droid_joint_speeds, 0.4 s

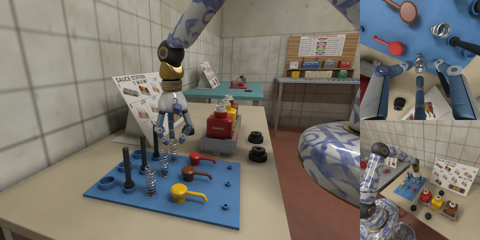R joints -14 45 -20 94 19 45 -14, 565 3 87, 0 -1 -100, 100 1 0, 36, tips 0 -26 146, 23 13 146, -22 13 146. Torso joints 568. Base. Camera 346 524 314, 34 -90 -29, -94 -35 -2

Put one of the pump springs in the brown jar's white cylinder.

[0.01, 0.03, 0.01, 0.00, 0.01, -0.02, 0.00, 0.76, 0.000, 0.004, 0.001, -0.003, -0.002, -0.001, 0.005, -0.003, 0.000, 0.000, 0.000, 0.000, 0.000]
